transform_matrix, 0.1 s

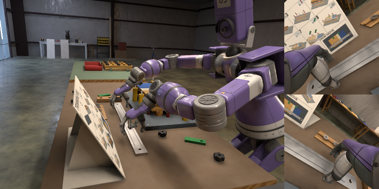R 635 -205 41, 0 0 -100, 97 26 0, 68, tips 15 5 125, 24 88 125, 6 88 125, -10 40 66. L 549 115 41, 0 0 -100, -96 -26 0, 68, tips 15 -6 124, 24 -89 125, 7 -89 125, -10 -40 66. Base. Camera 551 912 450, -4 -96 -28, -100 2 6
right matrix: -0.259 0.966 -0.002 0.635 0.966 0.259 -0.001 -0.205 -0.001 -0.002 -1.000 0.041; gripper: 0.068; thumb: 0.015 0.005 0.125; index: 0.024 0.088 0.125; middle: 0.006 0.088 0.125; ring: -0.010 0.040 0.066
left matrix: 0.263 -0.965 -0.001 0.549 -0.965 -0.263 0.001 0.115 -0.001 0.001 -1.000 0.041; gripper: 0.068; thumb: 0.015 -0.006 0.124; index: 0.024 -0.089 0.125; middle: 0.007 -0.089 0.125; ring: -0.010 -0.040 0.066
base: 0.000 0.000 0.000

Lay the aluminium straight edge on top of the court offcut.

right matrix: -0.259 0.966 -0.001 0.635 0.966 0.259 -0.001 -0.205 -0.001 -0.001 -1.000 0.023; gripper: 0.065; thumb: 0.015 0.007 0.125; index: 0.024 0.086 0.125; middle: 0.006 0.086 0.125; ring: -0.010 0.040 0.065
left matrix: 0.262 -0.965 0.000 0.549 -0.965 -0.262 0.001 0.114 -0.001 0.000 -1.000 0.023; gripper: 0.063; thumb: 0.015 -0.010 0.124; index: 0.024 -0.087 0.125; middle: 0.007 -0.087 0.125; ring: -0.010 -0.041 0.065
